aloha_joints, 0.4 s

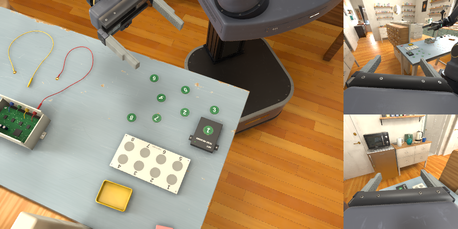R joints 78 4 -7 104 66 97 48, 285 -489 270, 88 42 -22, 43 -90 1, 110. L joints -15 -5 -19 142 83 55 34, 327 49 266, 37 -91 -16, -92 -36 -13, 110. Torso joints 472. Camera 625 -583 715, -39 13 -91, 38 93 -3
[-0.268, -0.096, -0.334, 2.475, 1.450, 0.959, 0.597, 1.00, 1.360, 0.063, -0.130, 1.823, 1.152, 1.694, 0.833, 1.00, 0.472]

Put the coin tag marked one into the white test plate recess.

[-0.267, -0.094, -0.335, 2.475, 1.448, 0.960, 0.597, 1.00, 1.346, 0.050, -0.124, 1.859, 1.152, 1.633, 0.830, 0.64, 0.472]
